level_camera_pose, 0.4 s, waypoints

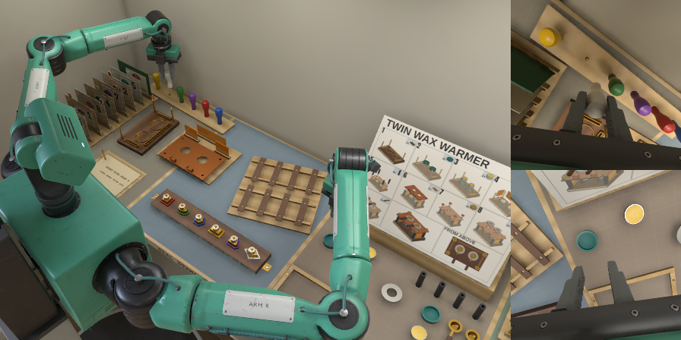R 215 1020 780, 0 100 0, 71 0 -71, 32. L -331 1035 1447, 1 100 1, 98 -1 -21, 25. Base. Camera 1166, -1 73 68, 100 1 0
R554755445500600500571500429032 L417759612501600501598499479025 B500500500

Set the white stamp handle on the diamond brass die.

L432756579501600500598499519015
